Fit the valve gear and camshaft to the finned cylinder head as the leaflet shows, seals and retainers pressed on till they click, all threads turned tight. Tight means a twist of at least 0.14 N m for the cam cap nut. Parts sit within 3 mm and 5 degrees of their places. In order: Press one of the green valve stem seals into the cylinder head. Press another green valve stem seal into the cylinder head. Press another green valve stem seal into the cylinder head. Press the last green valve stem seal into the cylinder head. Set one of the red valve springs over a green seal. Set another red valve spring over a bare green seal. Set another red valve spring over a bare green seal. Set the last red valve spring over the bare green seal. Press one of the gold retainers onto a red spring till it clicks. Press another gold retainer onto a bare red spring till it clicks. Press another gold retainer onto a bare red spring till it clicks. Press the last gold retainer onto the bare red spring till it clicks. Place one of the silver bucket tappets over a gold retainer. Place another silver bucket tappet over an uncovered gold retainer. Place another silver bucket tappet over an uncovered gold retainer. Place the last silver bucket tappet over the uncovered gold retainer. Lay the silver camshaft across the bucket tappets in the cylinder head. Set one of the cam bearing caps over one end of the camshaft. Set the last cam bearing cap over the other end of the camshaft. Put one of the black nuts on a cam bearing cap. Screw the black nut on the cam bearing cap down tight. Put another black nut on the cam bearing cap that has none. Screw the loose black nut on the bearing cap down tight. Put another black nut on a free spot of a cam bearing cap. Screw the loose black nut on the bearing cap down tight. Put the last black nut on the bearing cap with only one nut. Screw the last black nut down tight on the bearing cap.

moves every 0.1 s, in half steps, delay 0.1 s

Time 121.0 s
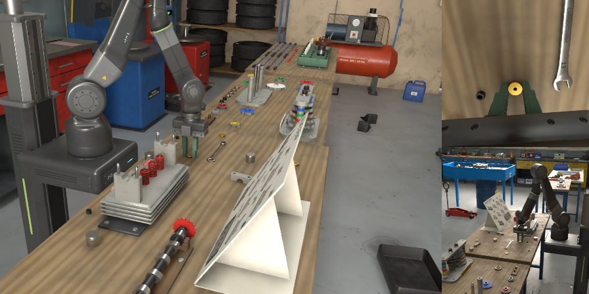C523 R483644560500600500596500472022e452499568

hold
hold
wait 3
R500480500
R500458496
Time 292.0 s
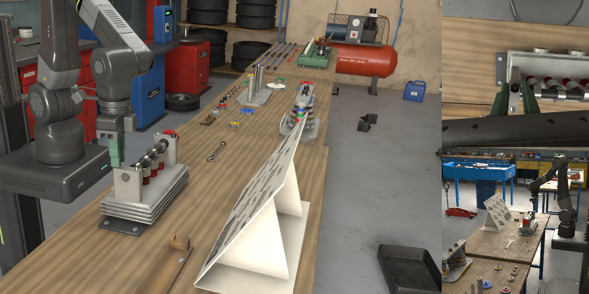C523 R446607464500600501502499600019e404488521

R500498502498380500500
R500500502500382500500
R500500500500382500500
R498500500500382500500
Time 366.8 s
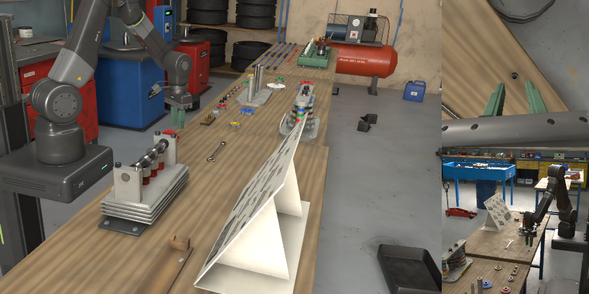C523 R468633601500600500436500577033e421499575

R498520496500530500500
R498524496500534500500
R498524496500536500500
R498524496500532500500
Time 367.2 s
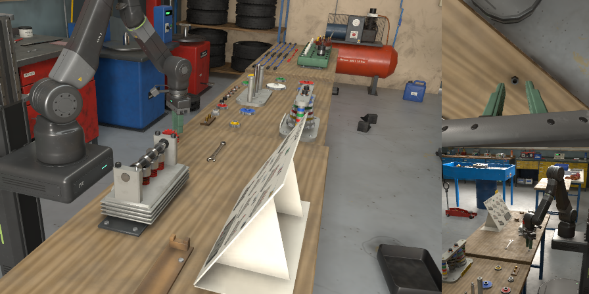C523 R468638600500600500456500590033e423501578

R498528496500520500500
R498532498
R498520498
R498506498
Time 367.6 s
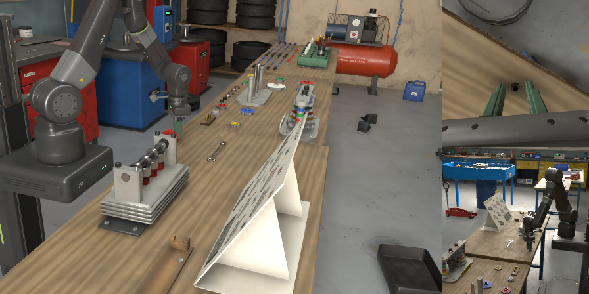C523 R468644600500600500467500594033e427504581

hold
R500498500500500500468
hold
hold
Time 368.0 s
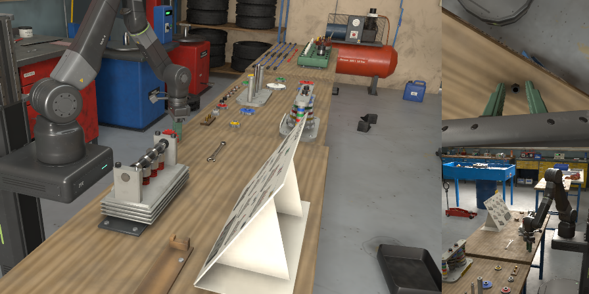C523 R468644600500600500467500594033e427504582

hold
hold
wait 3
R500480498
R498458494
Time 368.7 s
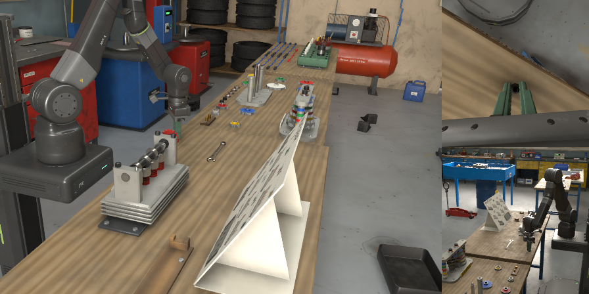C523 R468644600500600500467500594012e427504582

R497436476500494500500
R495428452500488500500
R494432426500482500500
R493442408500478500500
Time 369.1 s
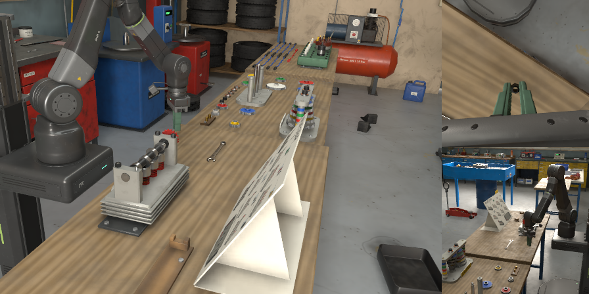C523 R468632595500600500463500593012e420498572

R493446400500474500500
R491448398498474500500
R491450400498474500500
R493450400498474500500
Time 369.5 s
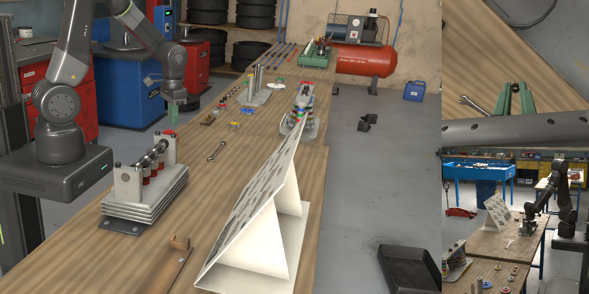C523 R466621575500600500447499585012e411490556

R493450398498474500500
R493450398498474500500
R493454396498474500500
R493458396498474500500
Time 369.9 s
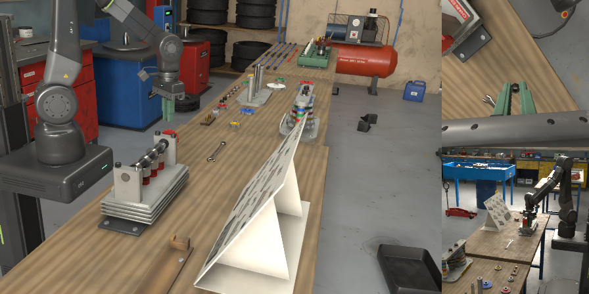C523 R465610554500600500432500573012e399486544

R493462394498474500500
R493468392498472500500
R493474390498472500500
R493478388498472500500
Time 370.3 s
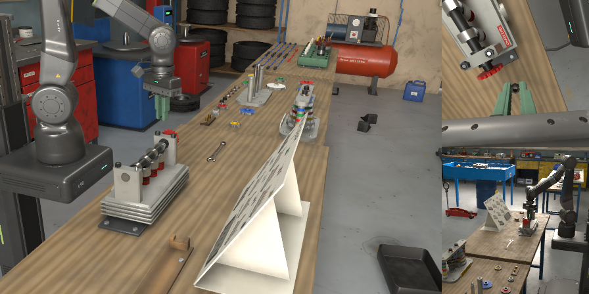C523 R463602532500600500419500558012e391485539

R493484388498470500500
R493490388498470500500
R493494386498470500500
R495498386498470500500
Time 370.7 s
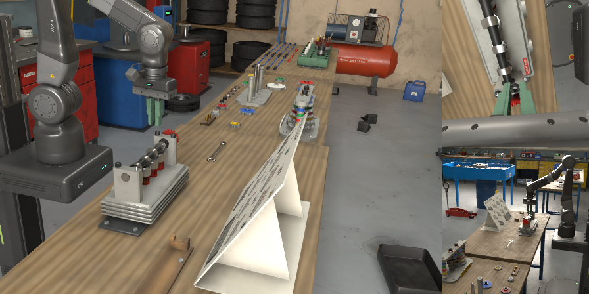C523 R461598505500600500407500537012e393486536

R495500386498470500500
R495502386498472500500
R493502386498472500500
R493502388498472500500
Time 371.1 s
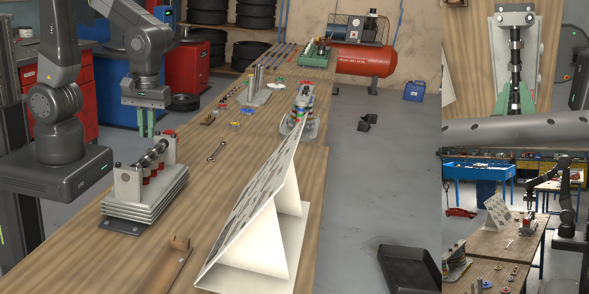C523 R459598482500600500401500517012e401487528

R493508398498472500500
R496516414498476500500
R498528446498486500500
R499534480
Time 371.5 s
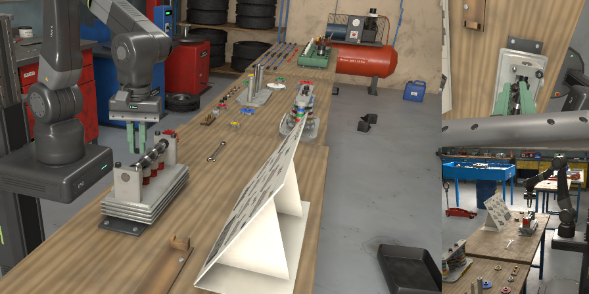C523 R458600462500600500400500498012e408490519

R500524498
R500508502
hold
hold
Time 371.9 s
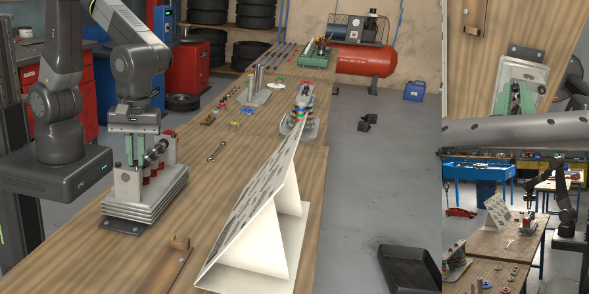C523 R458605461500600500400500497012e410490518

hold
hold
R500500504
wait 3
R498504500
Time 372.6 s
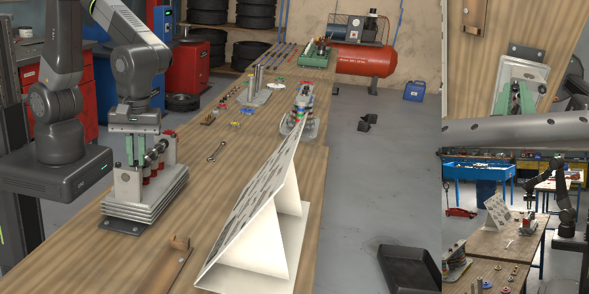C523 R458605461500600500400500498012e410490518

R498510502
R500514502
R500512502
R500508502
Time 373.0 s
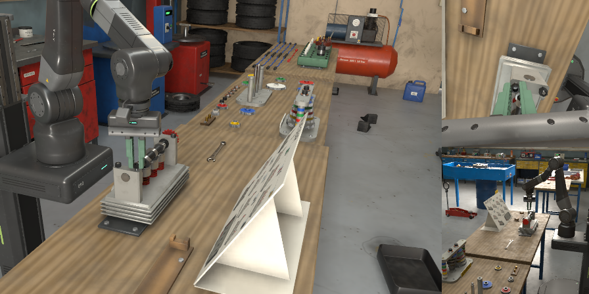C523 R458607461500600500400500498012e411491517

hold
hold
R500504502500546500500
R500502502500592500500
R500502502500612500500
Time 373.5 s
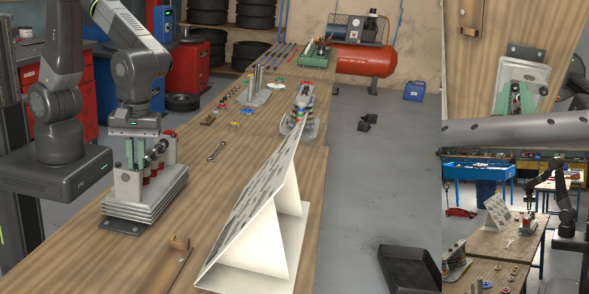C523 R458607461500600499402500519012e411491517

R500502502500614500500
R500502502500614500500
R500502502500614500500
R500502502500614500500
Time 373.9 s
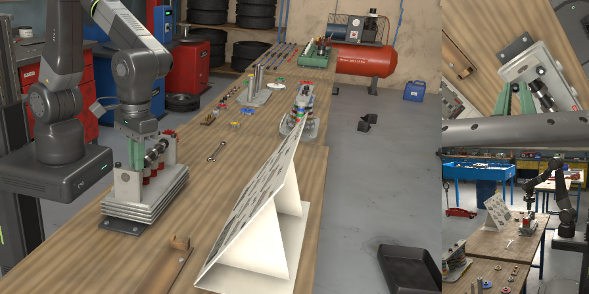C523 R458607461499600500439500579012e411491517

R500502502500614500500
R500502502500614500500
R500502502500614500500
R500502502500614500500
